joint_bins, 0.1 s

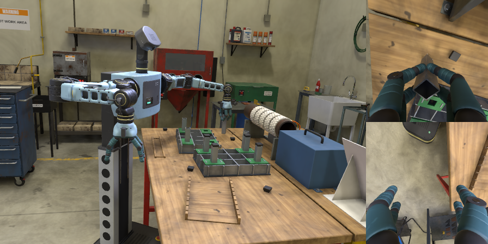R joints 79 118 -77 120 96 -91 -22, 274 -507 214, 0 0 -100, 91 41 0, 112, tips 19 -64 131, 19 64 131, -19 64 131, -19 -64 131. L joints 63 86 -70 67 -89 83 -63, 392 635 132, 0 0 -100, 73 -69 0, 0, tips 20 7 129, 19 -9 130, -19 -11 130, -19 9 130. Torso joints 773. Base. Camera 820 -1365 619, -34 91 -25, 93 37 6

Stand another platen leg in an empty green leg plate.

128 128 128 128 128 128 128 255 128 128 128 128 128 128 128 128 128 128 128 128 129 140 130 149 131 132 147 0 128 128 128 128 128 128 128 128 128 128 128 128 128 128 128 128
